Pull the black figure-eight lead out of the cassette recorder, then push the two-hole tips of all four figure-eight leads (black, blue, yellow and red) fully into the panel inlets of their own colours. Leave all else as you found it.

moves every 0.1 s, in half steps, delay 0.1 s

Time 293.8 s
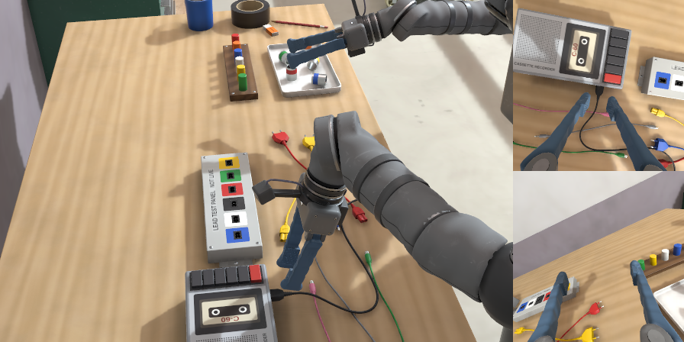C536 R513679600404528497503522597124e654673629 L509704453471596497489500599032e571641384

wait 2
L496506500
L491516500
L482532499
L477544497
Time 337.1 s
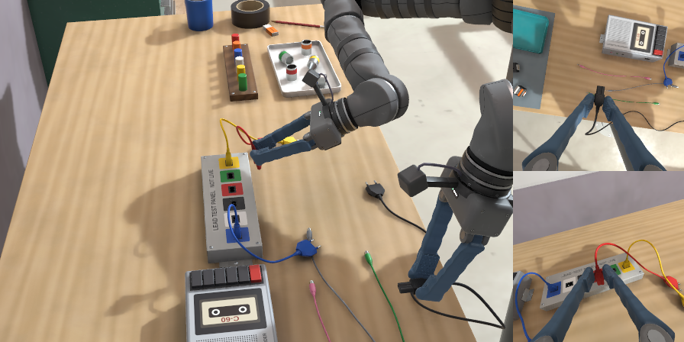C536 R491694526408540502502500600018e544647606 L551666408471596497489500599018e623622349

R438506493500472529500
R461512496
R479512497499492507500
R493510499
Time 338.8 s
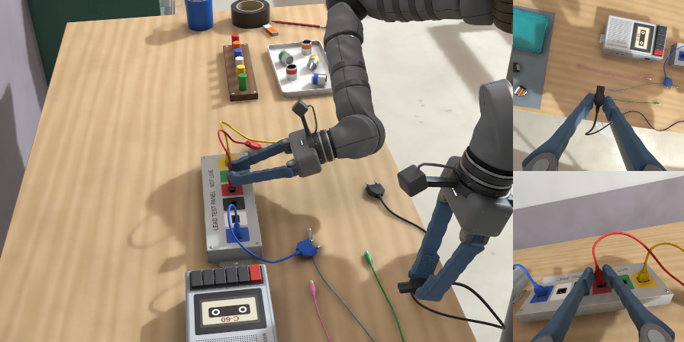C536 R483706525404525490489500599018e546652606 L551666408471596497489500599018e623622349

R501512502
R500508500
hold
hold
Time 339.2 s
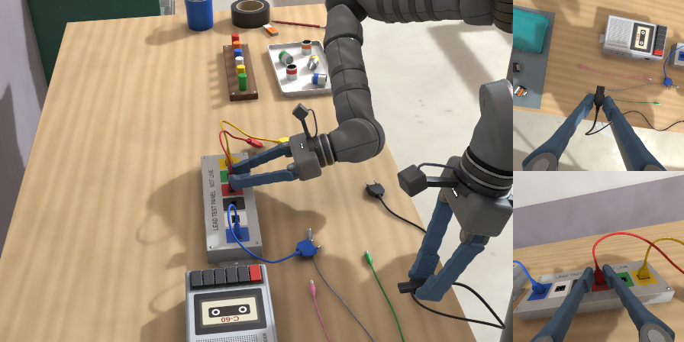C536 R483708525404525490489500599018e546652606 L551666408471596497489500599018e623622349

hold
R500506500
R500510500
R500516500
R500524500
R500528500
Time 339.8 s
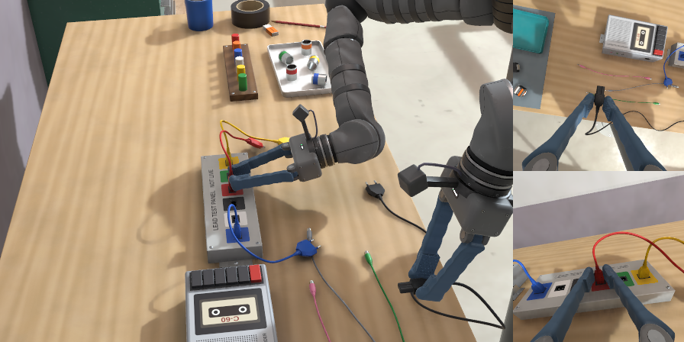C536 R483709525404524490489500599018e546653605 L551666408471596497489500599018e623622349

R500530500
R500532500
R500530500
R500524500
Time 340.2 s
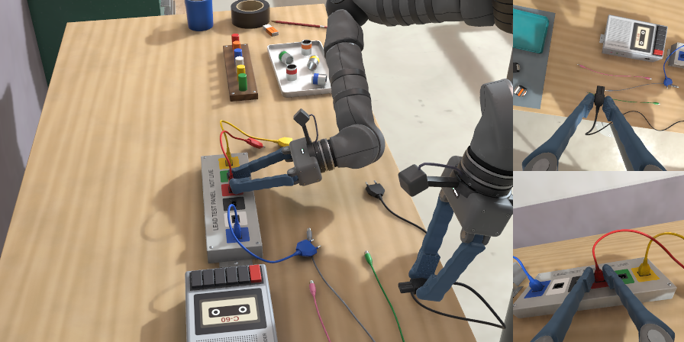C536 R483710525403523490489500599018e546655605 L551666408471596497489500599018e623622349

hold
R500518500
R500512500
R500506500
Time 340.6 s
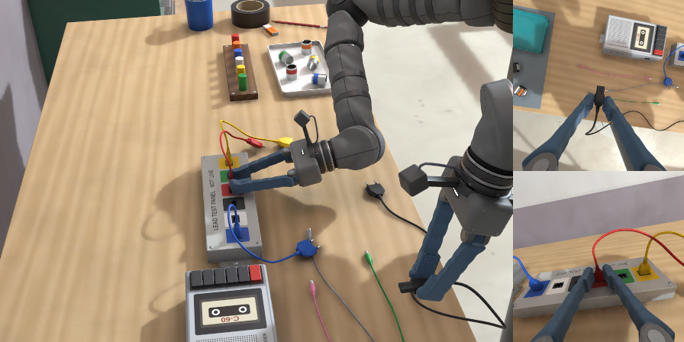C536 R483710525403523490489500599018e546655605 L551666408471596497489500599018e623622349

R500500500
hold
hold
hold
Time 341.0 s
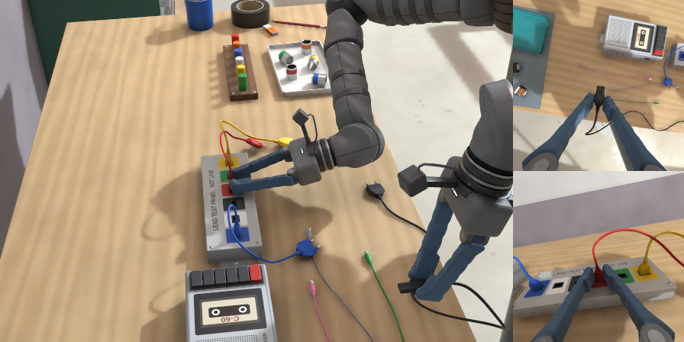C536 R483710525404525490489500599018e546654605 L551666408471596497489500599018e623622349

R500498500500500500510
hold
hold
hold
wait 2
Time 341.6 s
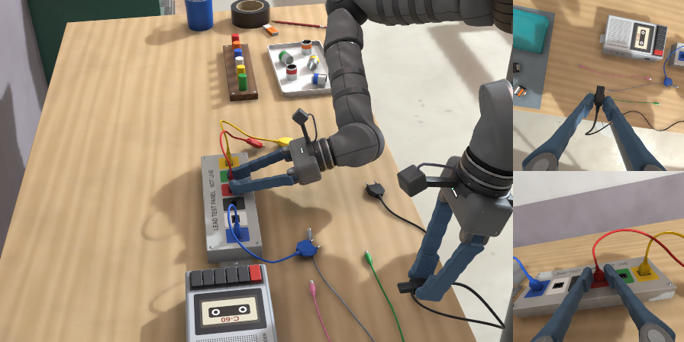C536 R483710525404525489489500599028e546654605 L551666408471596497489500599018e623622349

L497500503500502500500
R504498500 L493502510500508500500
R516494501499500498504 L485506525501520497500
R536484506500500496500e507490515 L471510551500542496500
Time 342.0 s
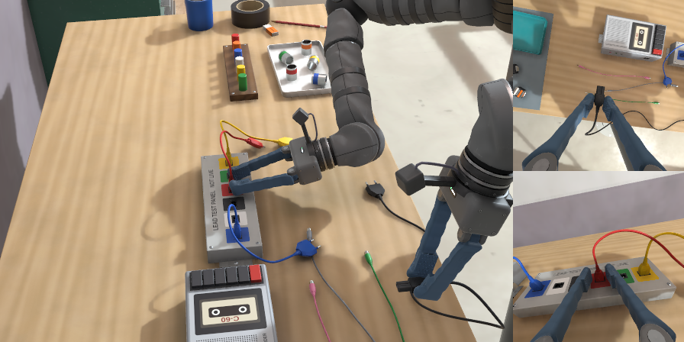C536 R484710525404525489489500599032e546654606 L550667410471596498494500600018e621623349

R555472514502498490500 L456516577499564489500
R571456531502494481500 L444520598496584486500
R578448555505492472500 L438522610493594481500
R572446586506490464500 L436522615490596478500
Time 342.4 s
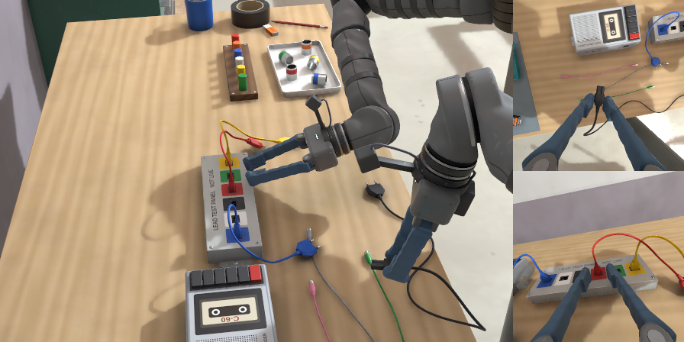C536 R494703530407534487487500599032e551648614 L541670425480598507537501593019e604624356

R562454610508490459500 L438524614485596476500e347510603
R546462629507488457500 L439524612478596477500e349506622
R540468636507488457500 L443526610472596478500e358500638
R537470639507488457500 L442526608466594483500e370490654
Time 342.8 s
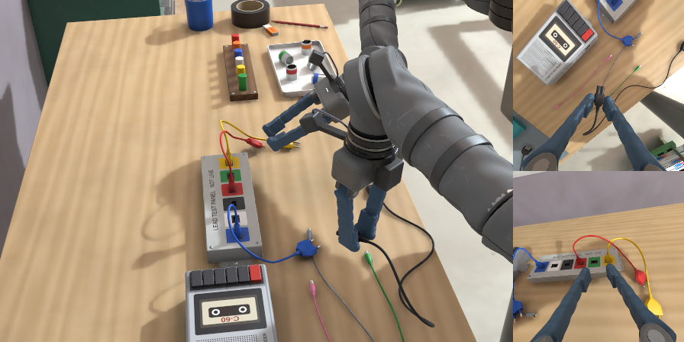C536 R503697550419556485481499598032e578634637 L531674444499600502582500558019e578625375

R536470640508488459500 L443526605460592485500e386488664
R534470641508488459500 L444524603456592491500e404484669
R530472642508486461500 L446526602454590495500e424480671
R530474642510486460500 L447526601451590503500e442476667
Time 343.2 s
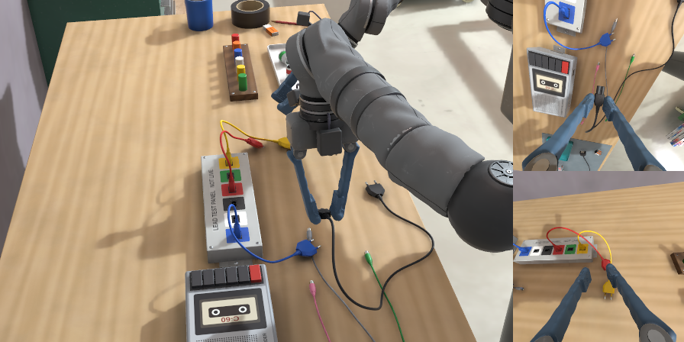C536 R509692575436575483474500597032e608636646 L521678462502597477600500506019e560623404

R530474638510486460500 L447526601450588510500e459484660
R529476625511488462500 L447528601448588517500e473494647
R524480606510490469500 L449528600450586525500
R517488576509492476500 L450528602452586531500e491532610
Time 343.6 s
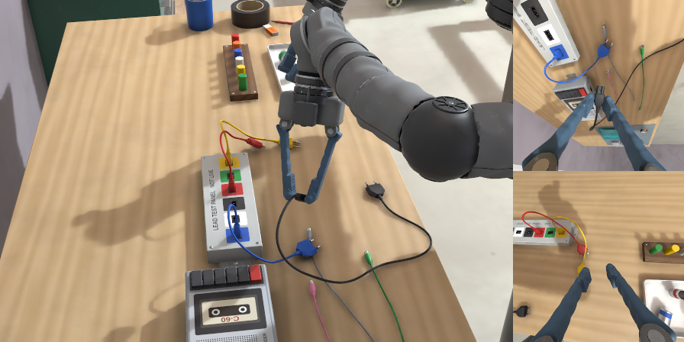C536 R514687597454587484467501594032e617637647 L512683479477586454590500456019e554621431

R510494546 L450528602456586538500e495552586
R505498520 L448528603458584543500
R502500508503500497500 L446528602463584550500
L443526601470582555500e504596514
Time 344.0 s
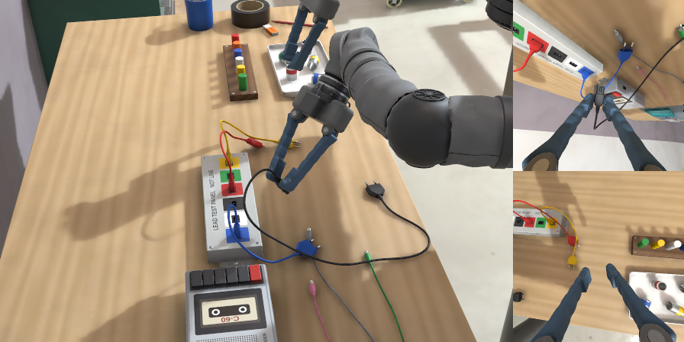C536 R515686603460590485465501594032e617636647 L503688497437564455558500418019e554632444

L437524593477578555500e505580496
L427524580484570551500e503548488
L421522563489556543500
L424522539494540529500
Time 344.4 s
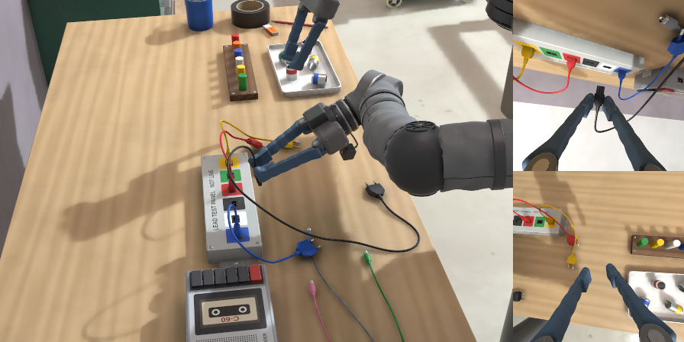C536 R515686603461591485465500594032e616636647 L492693511409536480521500402019e554643445

L438518519499524516500
L463516506
L482512499
L495510498
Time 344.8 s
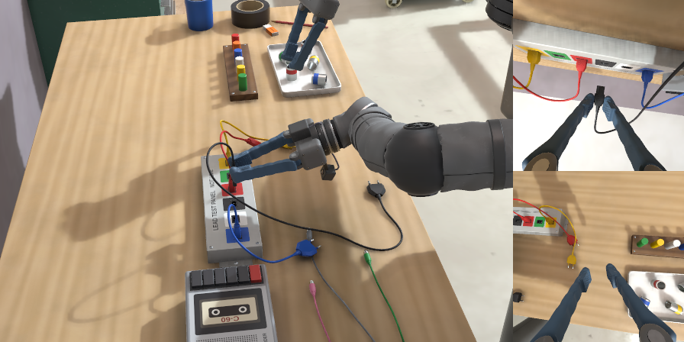C536 R515686603461591485465500594032e616636647 L484695514405529489511500401019e554642445

hold
hold
hold
L500506500
L499514498498500501500
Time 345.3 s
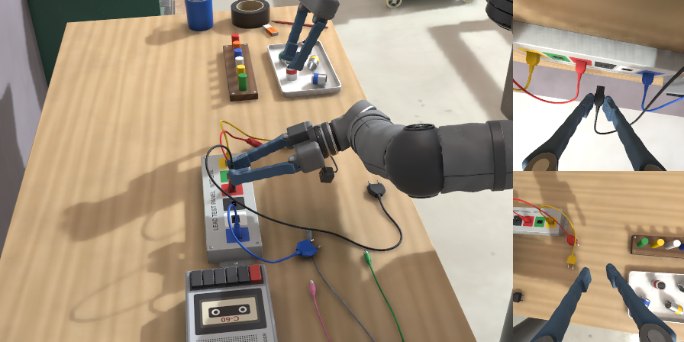C536 R515686603461591485465500594032e616636647 L483696514405529490511500401019e554643445

L499530498
L499542498499500503500
L500546500499498503500
L500540500e508540507
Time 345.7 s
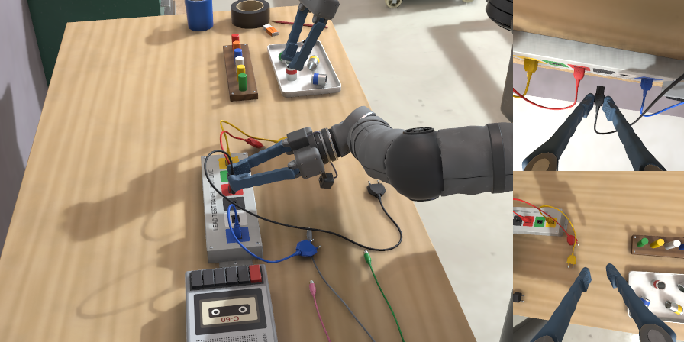C536 R515686603461591485465500594032e616636647 L483701514405529489511500401019e555647447

L500532500e507538501
L500526500e507536497
L500520500
L500512500
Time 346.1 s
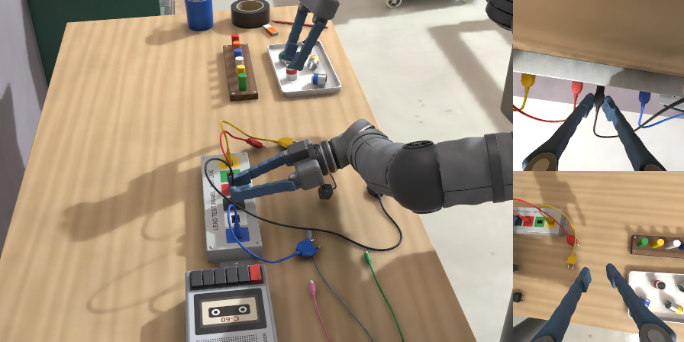C536 R515686603461591485465500594032e616636647 L483707514405528488512499401019e557653447

hold
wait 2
L500506500
L500510500
L500516500
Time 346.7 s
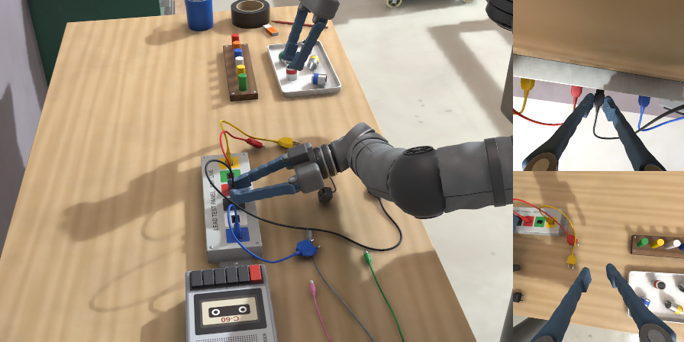C536 R515686603460591485465500594032e616636647 L483708514405528488512499401019e557653447

L500524500
L500528500
L500530500e506526499
L500532500e509532496
